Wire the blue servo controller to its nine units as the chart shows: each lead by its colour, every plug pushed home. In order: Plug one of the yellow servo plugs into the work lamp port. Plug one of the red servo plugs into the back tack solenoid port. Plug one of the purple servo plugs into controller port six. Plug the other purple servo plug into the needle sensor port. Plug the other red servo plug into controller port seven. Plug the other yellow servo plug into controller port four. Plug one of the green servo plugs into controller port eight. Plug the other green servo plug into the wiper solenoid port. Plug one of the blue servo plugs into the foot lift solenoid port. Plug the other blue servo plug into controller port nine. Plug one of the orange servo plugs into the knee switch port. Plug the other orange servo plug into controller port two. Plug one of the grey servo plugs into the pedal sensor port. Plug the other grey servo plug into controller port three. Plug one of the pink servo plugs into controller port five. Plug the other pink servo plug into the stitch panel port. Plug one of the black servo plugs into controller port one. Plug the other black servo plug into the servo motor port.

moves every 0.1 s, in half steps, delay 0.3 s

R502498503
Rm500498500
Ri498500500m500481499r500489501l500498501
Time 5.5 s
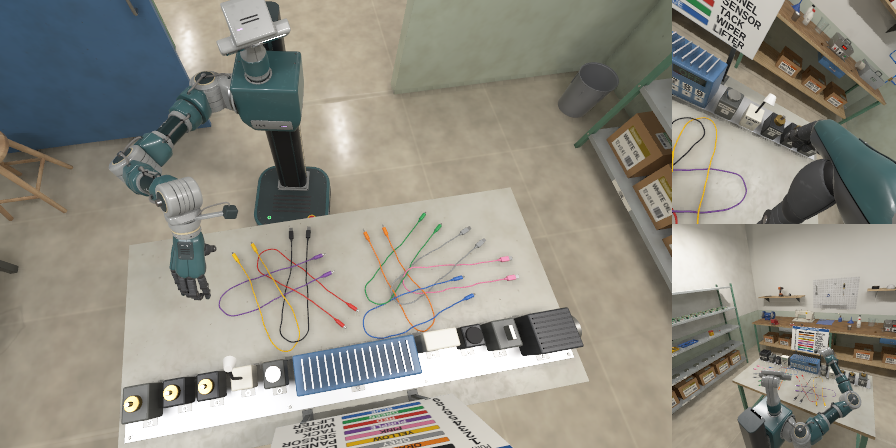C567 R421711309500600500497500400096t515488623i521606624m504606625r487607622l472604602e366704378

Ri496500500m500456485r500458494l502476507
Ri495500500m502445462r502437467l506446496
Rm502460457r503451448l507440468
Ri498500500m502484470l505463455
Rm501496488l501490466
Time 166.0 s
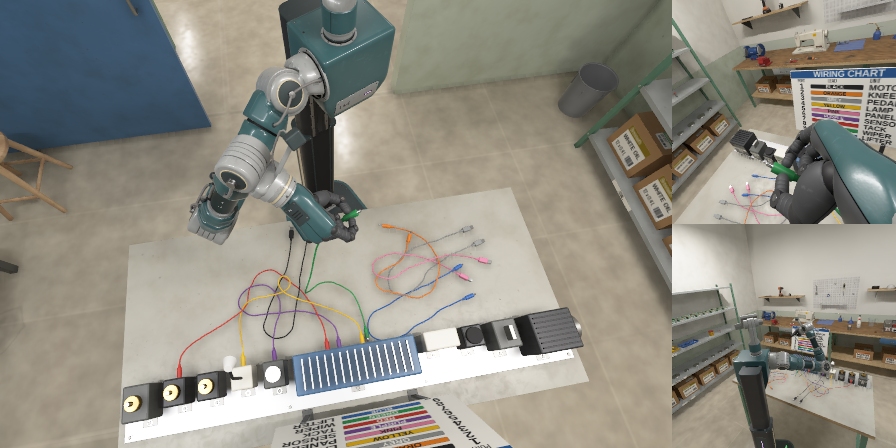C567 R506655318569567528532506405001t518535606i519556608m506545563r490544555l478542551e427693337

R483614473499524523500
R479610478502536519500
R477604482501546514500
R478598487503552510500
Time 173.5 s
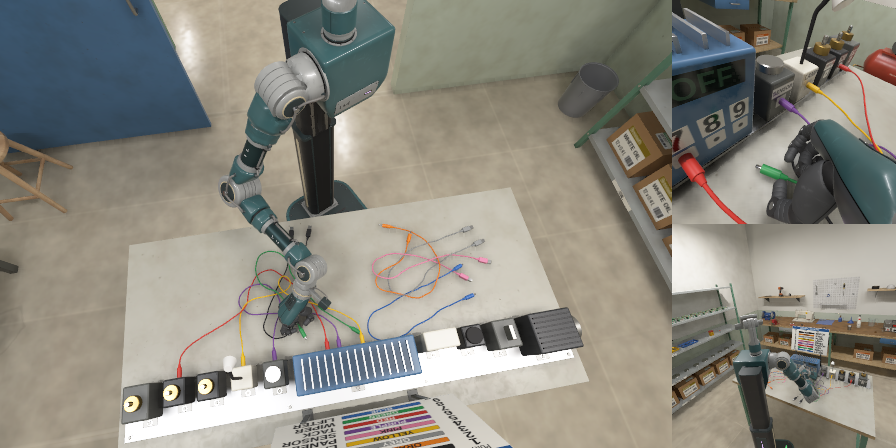C567 R473779283522591465416500446013t518528607i517567608m506544573r490540562l478540557e429729377

R508514487501498502500r500500502l500499501
R505514494l500499501
R503516500
R500516503
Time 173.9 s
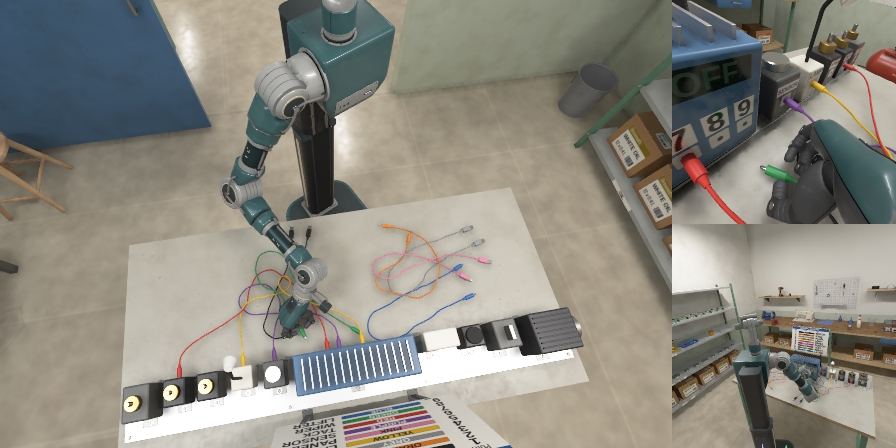C567 R473782281522591466417500445013t518528607i518567608m506543574r490540565l479540559e431730376

R500512503
R501506502
R501504502e495496494
Rt499499500e495496494
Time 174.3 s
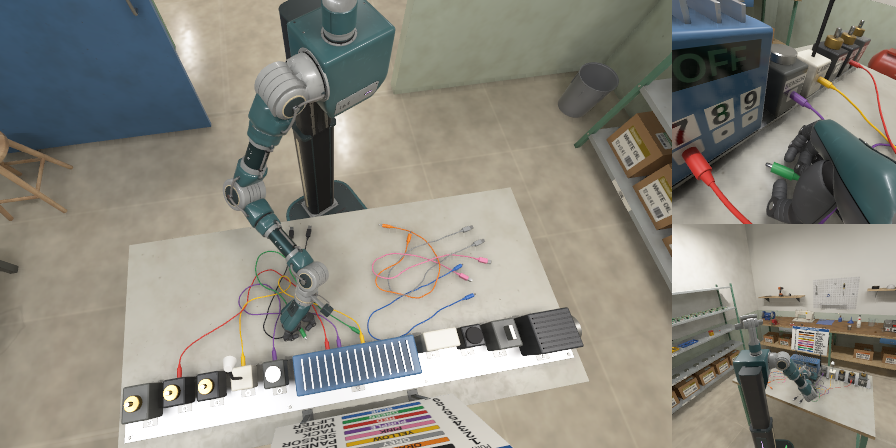C567 R474785280522592466417500444013t518528607i518567608m506543574r490540566l479539560e433730375

hold
hold
Rt500504500i500495500
hold
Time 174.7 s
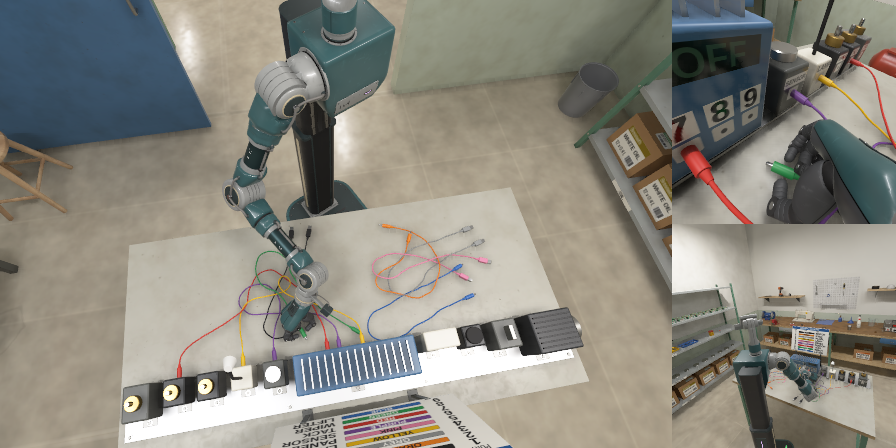C567 R474786280522591466417500444012t518528606i518567608m506543574r490540566l479539560e432730375

hold
Rt500503500i501495500
hold
Ri500495500
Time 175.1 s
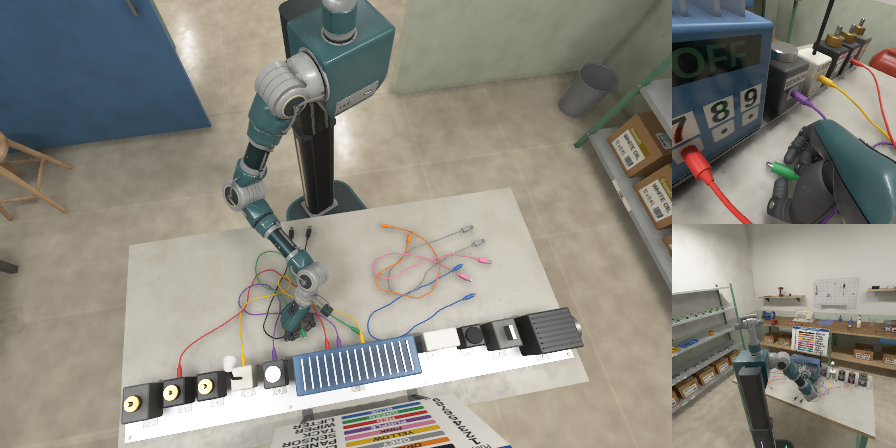C567 R474786280522591466417500444009t518530606i518563608m506543574r490540566l479539560e432730375

Rt499503500i500496500
Rt499499500i499500500
Rt500503498i501497498m500500498r500500499l500500499
Rt500507497i501493496m500500497r500500497l501500497
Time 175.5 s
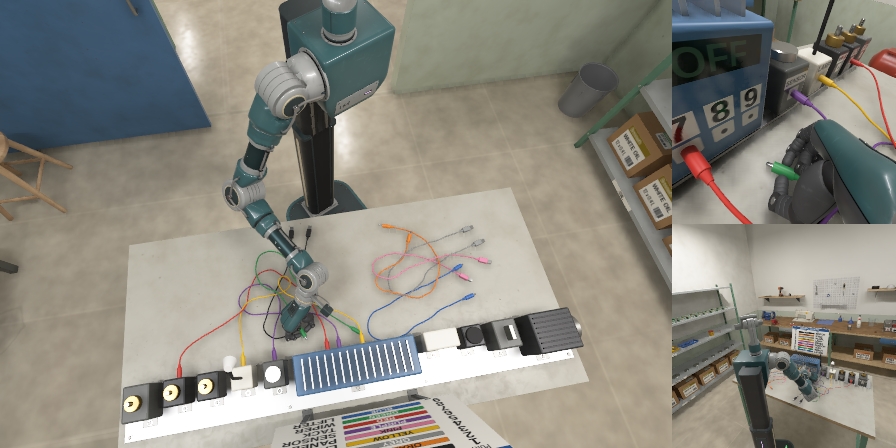C567 R474786280522591466417500444004t518532606i518558608m506543574r490540566l479539560e432730375

Rt501510496i502491495m500500497
Rm500500497r500500497l501501497
Rt501510496i502490496m500500497r500500497l501500497
Rm500500497l500500498
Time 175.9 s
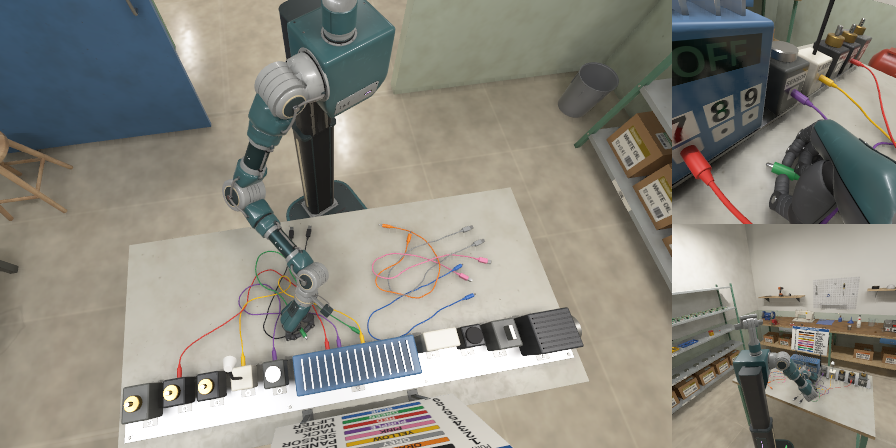C567 R474786280522591466417500444002t518534605i519557607m507544573r490540565l479539558e432730375

Rm500500497r500500497l500500498
Rm500500497l500500498
Rm500500497r499500497l500501498
R500498503
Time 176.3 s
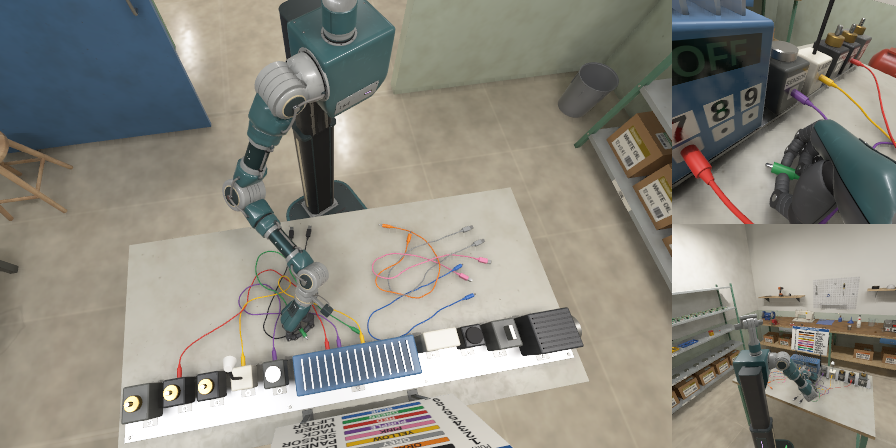C567 R474786280522591466417500444001t518534606i520556607m507544569r491540561l479539555e432730375

R500494503m500500497r500501498l500501499
R500480503t501508496i501492495m500501498l500501499
R501462502t501505498i500495497m500501498r500501499l500501499
R506452508502506496500t500503498i499496498m500501499r499501499l500501499
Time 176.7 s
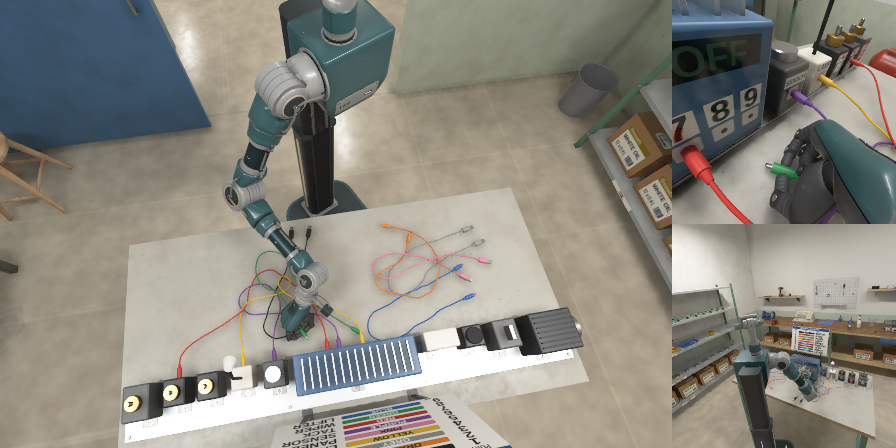C567 R474786280522591466417500444001t518534606i520556608m507544565r490540558l479540553e432730375

R509452516504518492500
R517460522506530488500r500502499
R523472528508540487500t501504498i501495497
R524482529506542485500t501505497i501494496e550520500
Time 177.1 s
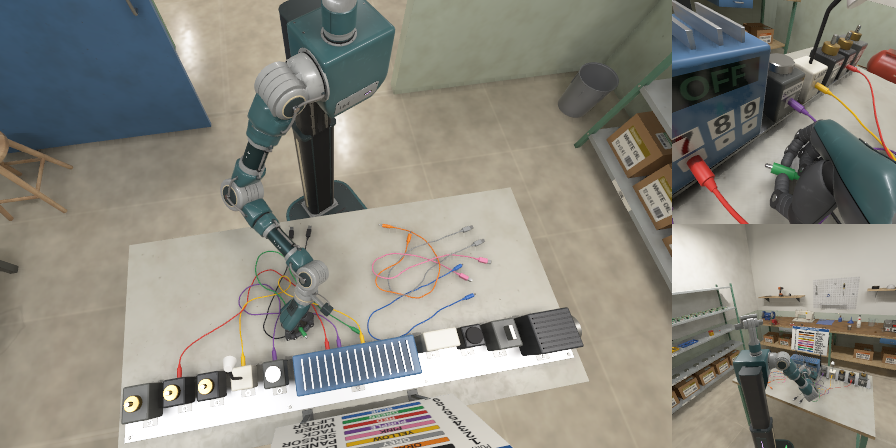C567 R474780280523591466416501446002t518534606i519557608m507545563r490541557l478541551e431729375

R524486529506540485500t501506497i502493496
R519494518505532486500i501494497
R515504504503524490500t501504498i501495498
R510514490501514494500
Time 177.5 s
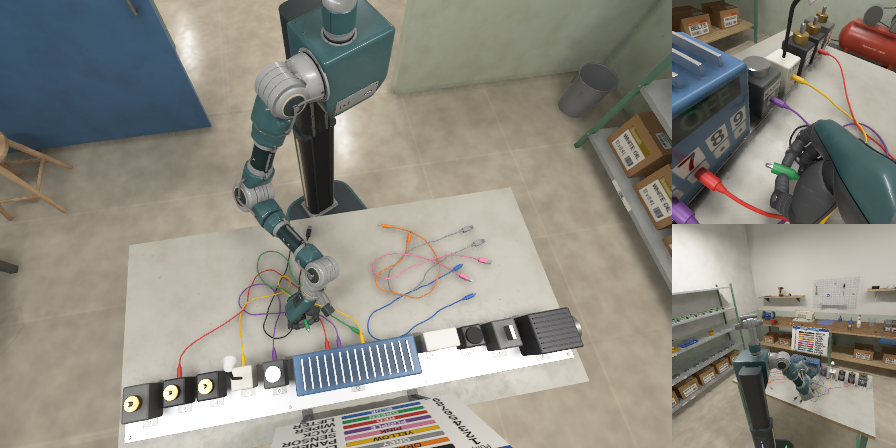C567 R478773285523591465406511469002t518534606i518557608m507545563r490543556l478542551e440733375

R506516485
R503514488500502500500t500504498
hold
hold
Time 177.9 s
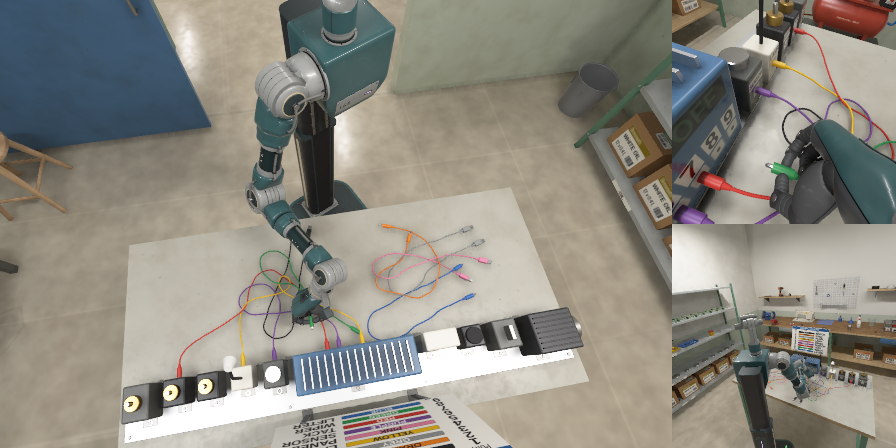C567 R482774286523590463403519487002t518534606i519557608m507545563r490543556l478542551e447736375

hold
hold
R502498496
R503498488
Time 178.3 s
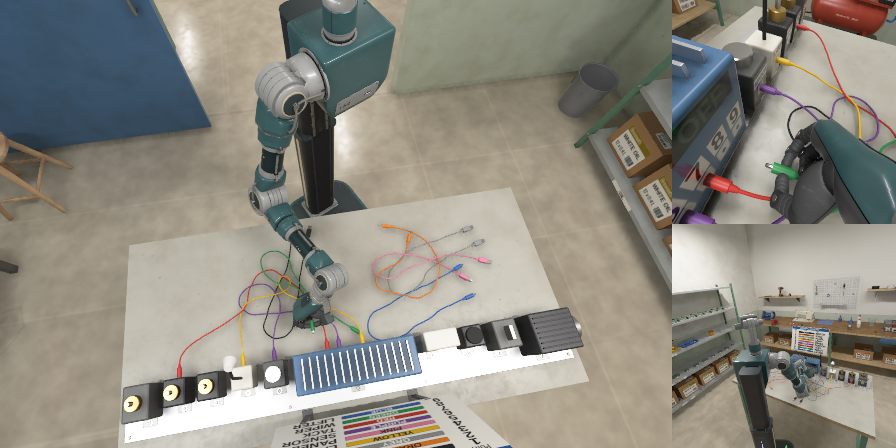C567 R482776284523590463403519488002t518534606i519557608m507545563r490543556l478542551e449736374

R503498480
R503498478
R505496476
R506496478501498502500
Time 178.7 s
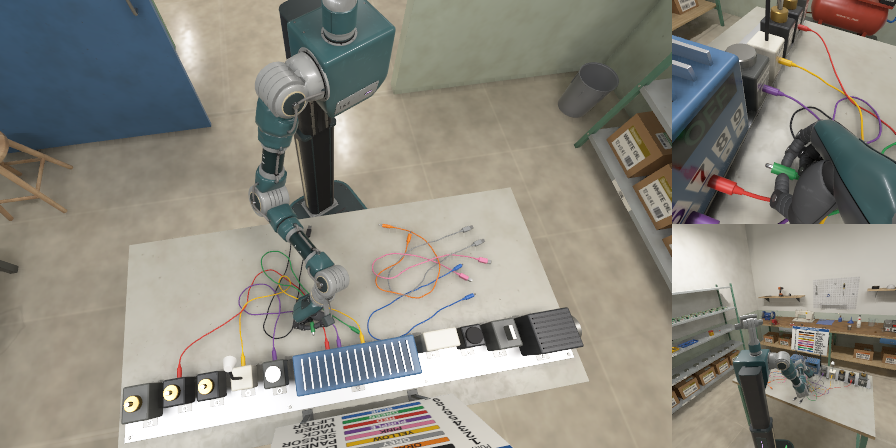C567 R482776283522590463403519488002t518534606i519557608m507545563r490543556l478542551e450735373

R506498478
R503498478
R505498476
R505498479
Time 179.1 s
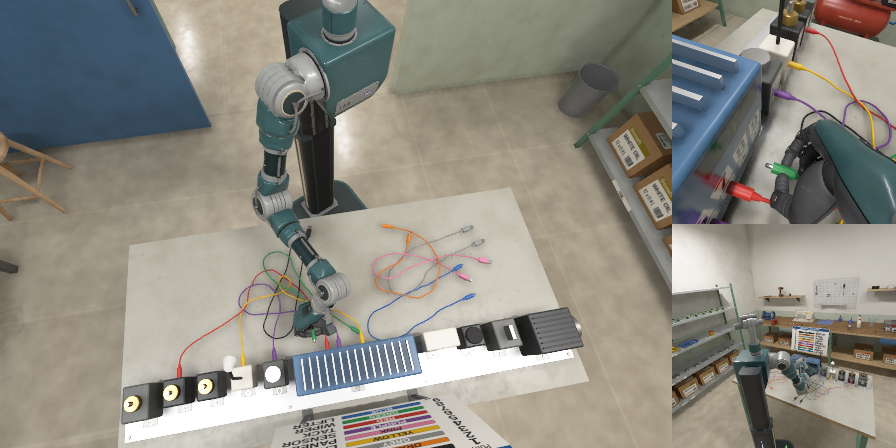C567 R483776277522590464403519487002t518534606i519557608m507545563r490543556l478542551e452734369

R504498485
R503498490
R502498493
R504498495e499494488
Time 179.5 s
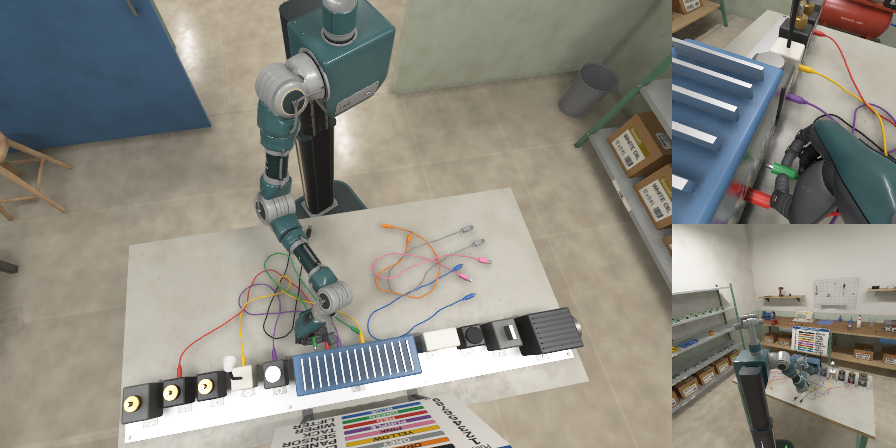C567 R484776272522590464403519487002t518534606i519557608m507545563r490543556l478542551e455733365

R502498496
R502498496
R503500498i501494497
Rt502506498i501493496
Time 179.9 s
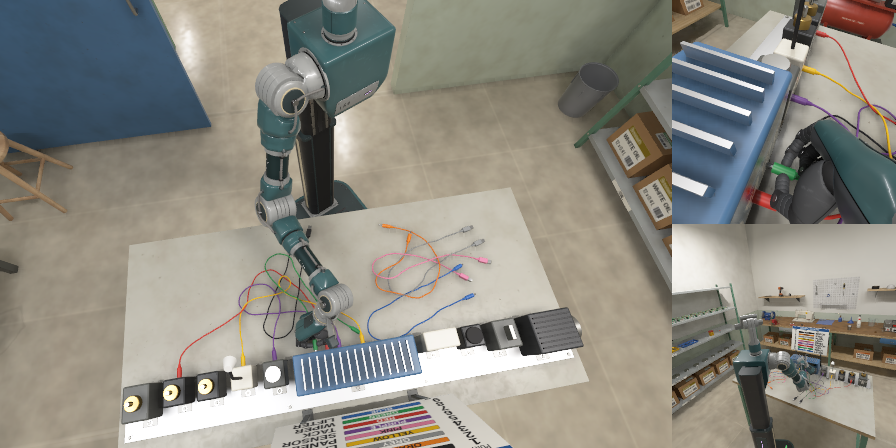C567 R484776270522590464403519487002t518534606i519557608m507545563r490543556l478542551e456732363

Rt502507497i501492495
Rt502508496i502491495
Rt502511494i502489493
Rt503518490i504483489m500500501r500500501
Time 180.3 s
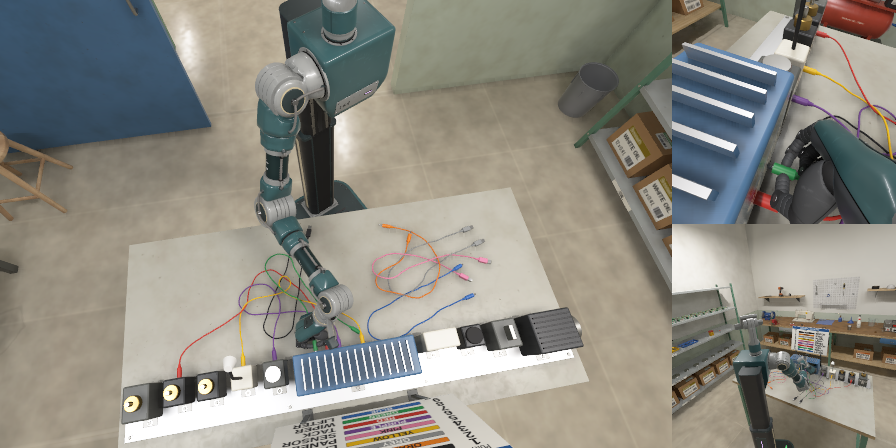C567 R484776270522590464403519487002t518534606i519557608m507545563r490543556l478542551e456732362

Rt503519489i504481487
R502498496t503520489
R504498492m500500499r499500499
R504496489500500500500i504481487
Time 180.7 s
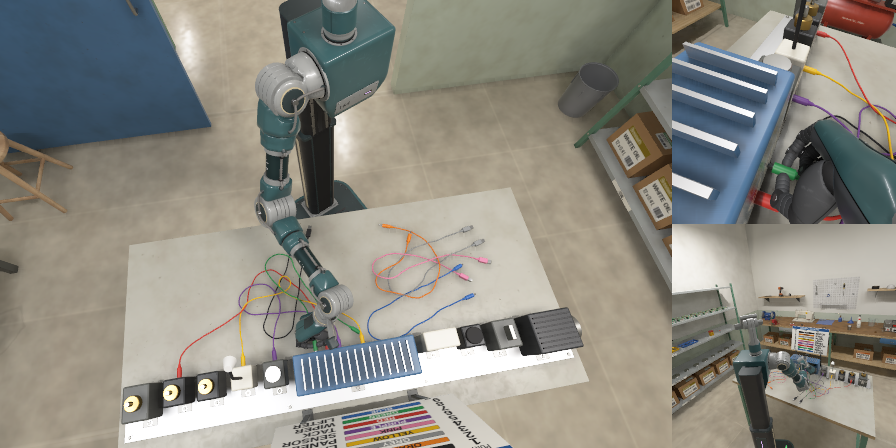C567 R485776270522590464403519487001t518535605i519557607m507545563r490543556l478542551e456732362

R508496487
R506496485
R507496482
R508496481
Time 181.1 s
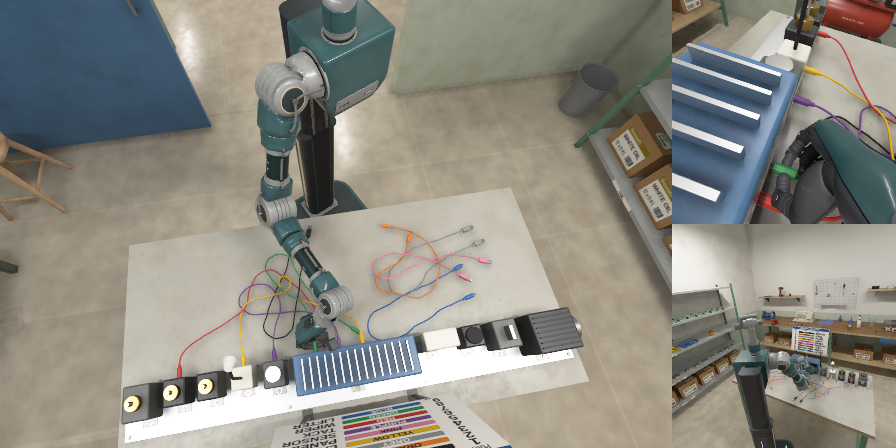C567 R485776269522591464403519487000t517536605i519557608m507545562r490543556l478542551e456732361

R510496480
hold
hold
R506496491
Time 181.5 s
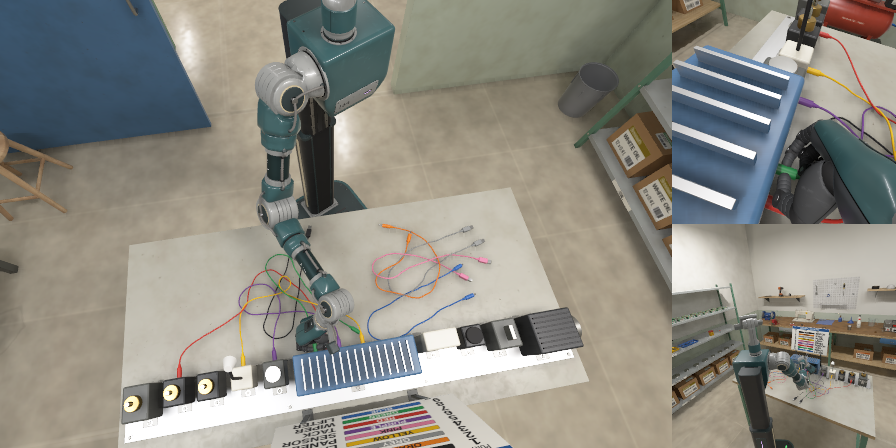C567 R485776268522591464403519488000t516536605i519557608m507545562r489543556l478542551e457731360

R503498498
R501498502
R502500506t503515491i503484490
R502500506t500505497i501494497
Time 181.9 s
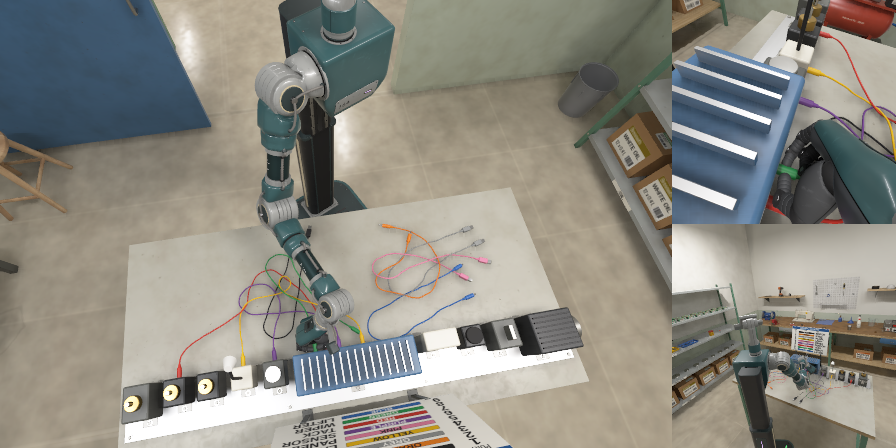C567 R485776268522591464403519487000t516536605i519557608m507545562r489543556l478542551e458731360

Rt499500500i499500500
Rt499499500i500501500
Rt499498500i500502500
Rt499497500i500502500
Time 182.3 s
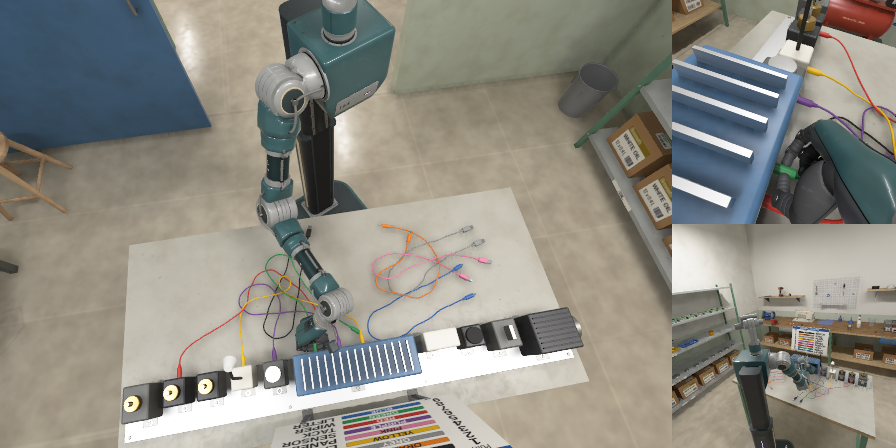C567 R485776268522590464403519487001t517535606i519557608m507545562r489543556l478542551e457731361

Rt500496500i500503499
Rt500496500
Rt500496501
R501500502t499496501
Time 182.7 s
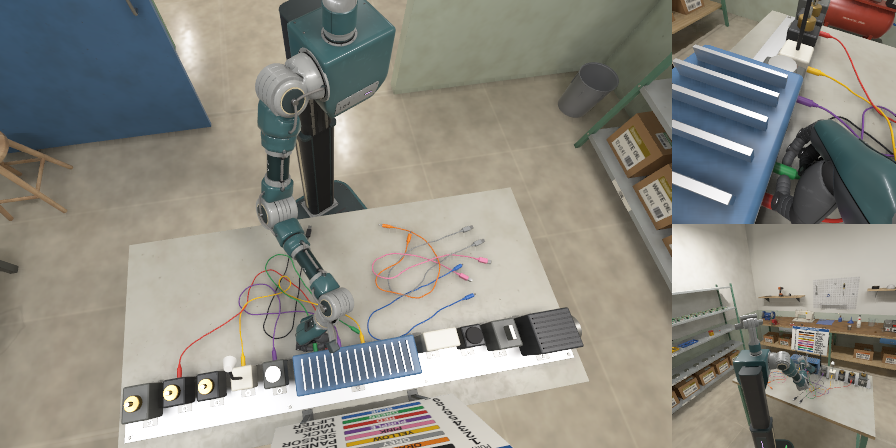C567 R485776268522590464403519487005t516533605i518560608m507545562r489543556l478542551e457731361

R501496504
R501482512
R498466524t501500501i499500500m500499512r501497510l501497509
R493452548498496501500t502501500i500498500
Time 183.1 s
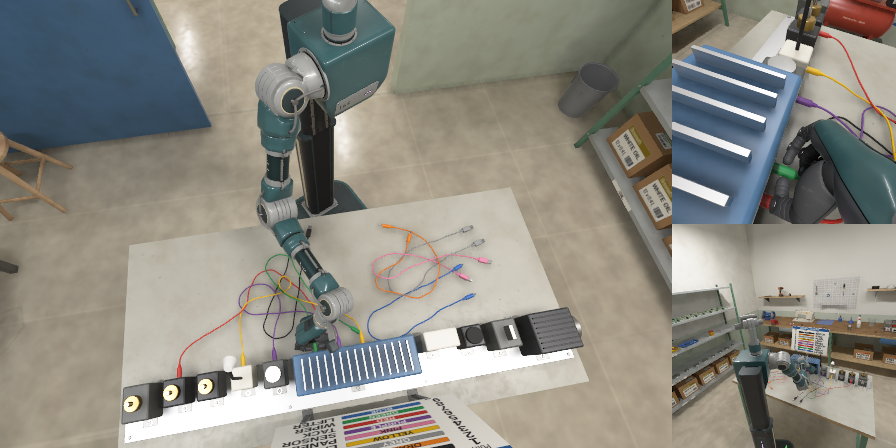C567 R485775268523590464403519487009t516530605i518562607m507545562r489543556l478542551e457731361

R489452573498488504500t502506498i501495498m500500507r500499506l501499505e450508540
R488464598497472510500t501502500i500500501m500500503r500500502l500500502e423506560
R491480612494456515500t500505499i500496499m500500499r500501500l500500499e403500574
R494494619493448518500t500500501i499502501m500500501r500500501l500500501e394490581
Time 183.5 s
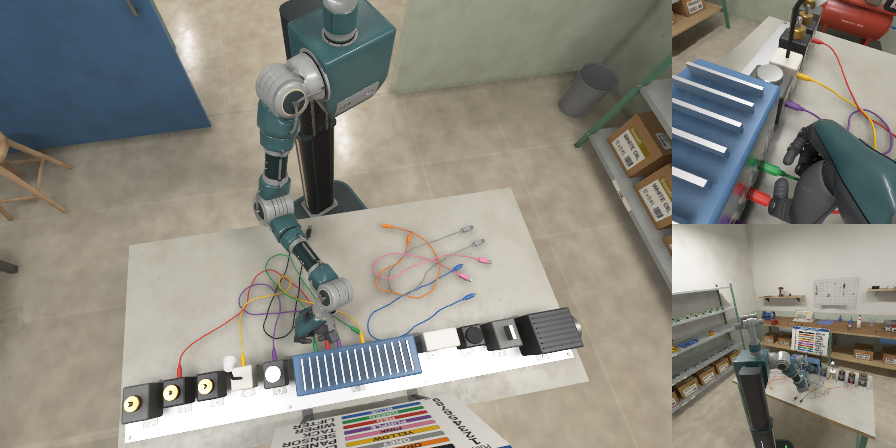C567 R484768275523590464403519485008t517530606i518561607m507543573r490540565l479539559e454733364

R495506614492448516500e396476577
R496528595492456513500
R498548574494466509500
R500556547496478505500
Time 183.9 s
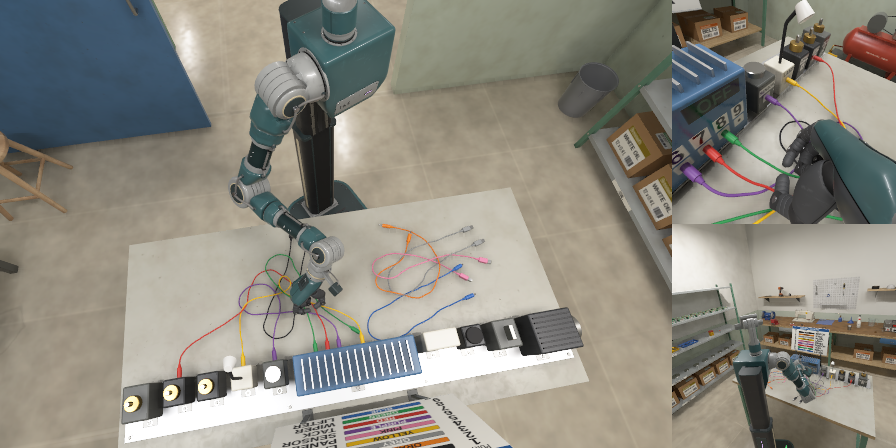C567 R482765298524591467411507456003t518533606i518560607m507544573r490540565l479539559e435733378

R499554526497488502500
R500544513498494501500
R501530504
R501514502e498498497
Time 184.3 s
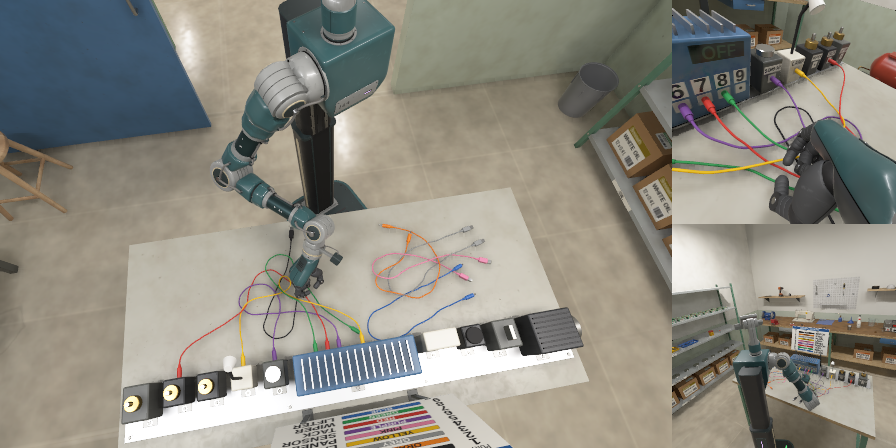C567 R481774311526592469422500437005t518532606i518561608m507544574r490540566l479539560e422728391

hold
hold
hold
R504506485
